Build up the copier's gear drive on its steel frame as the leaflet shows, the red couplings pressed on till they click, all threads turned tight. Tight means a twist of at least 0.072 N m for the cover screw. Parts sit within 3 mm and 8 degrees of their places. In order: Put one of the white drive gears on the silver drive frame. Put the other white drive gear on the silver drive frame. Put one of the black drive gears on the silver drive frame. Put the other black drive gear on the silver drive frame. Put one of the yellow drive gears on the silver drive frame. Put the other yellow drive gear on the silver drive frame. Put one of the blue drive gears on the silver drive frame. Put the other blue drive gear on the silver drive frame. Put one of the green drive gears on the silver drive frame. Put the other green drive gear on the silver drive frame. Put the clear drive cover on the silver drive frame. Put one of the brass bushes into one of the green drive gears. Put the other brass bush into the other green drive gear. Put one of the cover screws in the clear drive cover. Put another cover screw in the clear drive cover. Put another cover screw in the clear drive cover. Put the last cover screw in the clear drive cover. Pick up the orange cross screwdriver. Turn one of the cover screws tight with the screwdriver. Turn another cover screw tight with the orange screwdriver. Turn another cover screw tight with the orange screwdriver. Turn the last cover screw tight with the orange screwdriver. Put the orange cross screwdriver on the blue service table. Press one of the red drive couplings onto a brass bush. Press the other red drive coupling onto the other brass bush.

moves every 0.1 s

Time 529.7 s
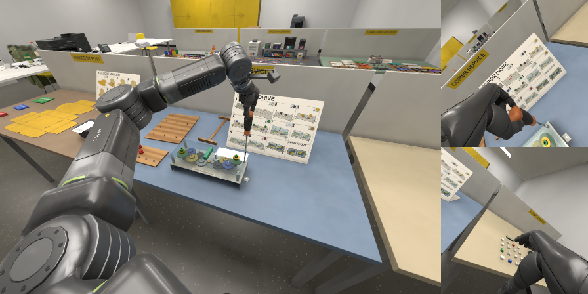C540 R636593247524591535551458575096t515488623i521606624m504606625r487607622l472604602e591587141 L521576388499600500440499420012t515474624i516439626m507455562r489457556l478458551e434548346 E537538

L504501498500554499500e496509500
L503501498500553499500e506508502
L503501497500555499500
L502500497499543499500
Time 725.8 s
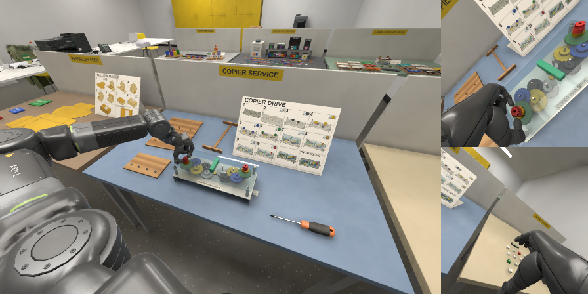C540 R636593246524591535551458575096t515488623i521606624m504606625r487607622l472604602e591586141 L454622375491598483449480416018t518477607i517432607m507456565r490458557l478459552e386557315 E537538

Lm500500506r501503504l501501504
L501499501m500500505r501502504
L501496501m500501504r500502504l500500502
L501492501m500501503r500500502
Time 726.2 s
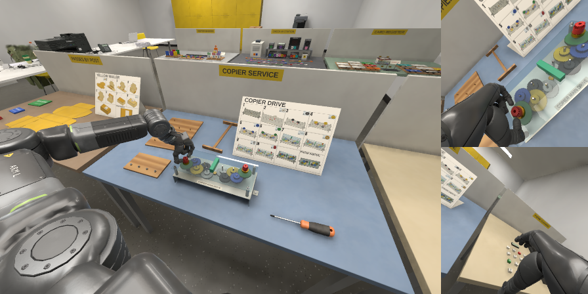C540 R636593246524591535551458575096t515488623i521606624m504606625r487607622l472604602e591586141 L454621375491598483449480416017t517476606i517431607m507456572r490460563l478460556e386557315 E537538

L501489501r500500502l500500502
L501487500r500500502
L500489500r500500502l501500502
L500492500
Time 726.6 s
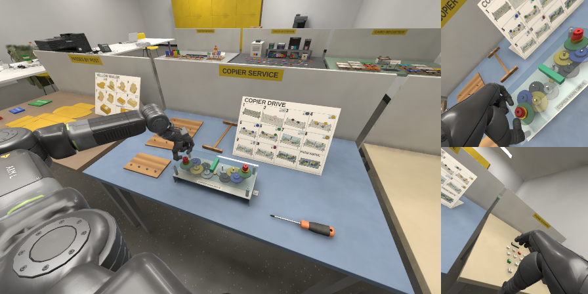C540 R636593246524591535551458575096t515488623i521606624m504606625r487607622l472604602e591586141 L455617375491598483449481416016t517476606i517431607m507457574r490460565l478460558e385556314 E537538

L501496501r500499501
hold
L501500501
hold
hold
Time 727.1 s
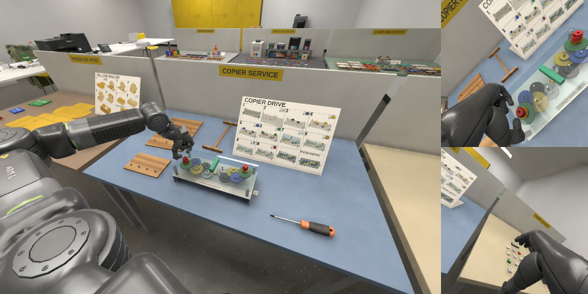C540 R636593246524591535551458575096t515488623i521606624m504606625r487607622l472604602e591586141 L454616375491598483449481416016t517476606i517431607m507457574r490460566l479460559e385556314 E537538

hold
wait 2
L501495501
L503488500t499503500i499497500
L513477498t498508500i499491500
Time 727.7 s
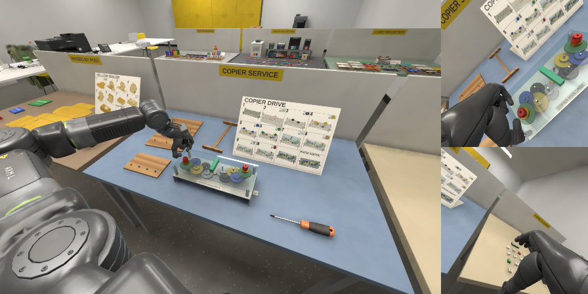C540 R636593246524591535551458575096t515488623i521606624m504606625r487607622l472604602e591586141 L455613375491598483450481416019t517477606i517429607m507457574r490460566l479460559e385556314 E537538

L524468496t499509502i499490502
L531464495i499493502
L533464494
L529469495
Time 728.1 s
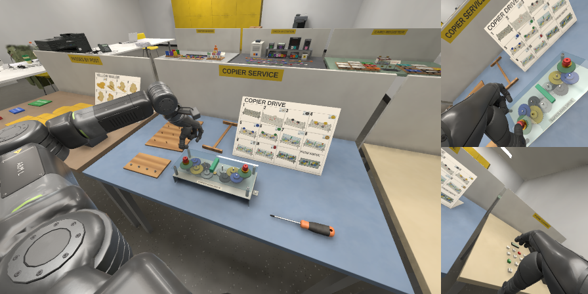C540 R636593246524591535551458575096t515488623i521606624m504606625r487607622l472604602e591586141 L467598372491598483449481416031t516485608i516421609m507457574r490460566l479460559e390556320 E537538

L523475496
L514484498
L509490499
L505495500
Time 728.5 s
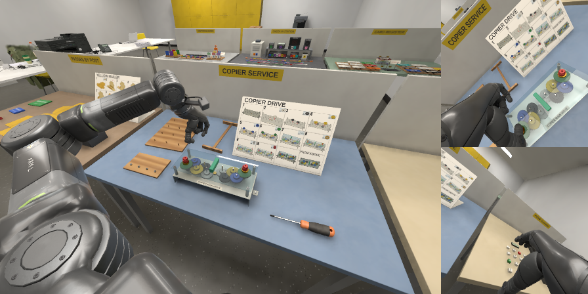C540 R636593246524591535551458575096t515488623i521606624m504606625r487607622l472604602e591586141 L472592371491598483450481416031t516485608i516421609m507457574r490460566l479460559e395556325 E537538

L503497500
hold
hold
hold
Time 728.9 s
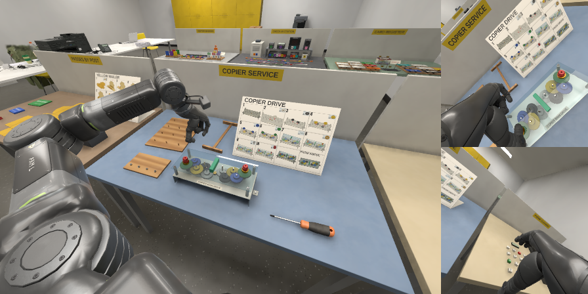C540 R636593246524591535551458575096t515488623i521606624m504606625r487607622l472604602e591586141 L473592371491598483450481416031t516485608i516421609m507457574r490460566l479460559e395556326 E537538

hold
hold
hold
hold
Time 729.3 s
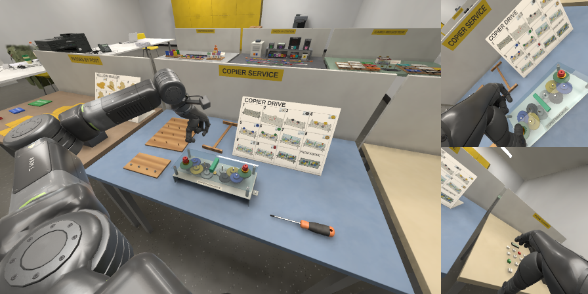C540 R636593246524591535551458575096t515488623i521606624m504606625r487607622l472604602e591586141 L473592371491598483450481416031t516485608i516421609m507457574r490460566l479460559e395556326 E537538

done
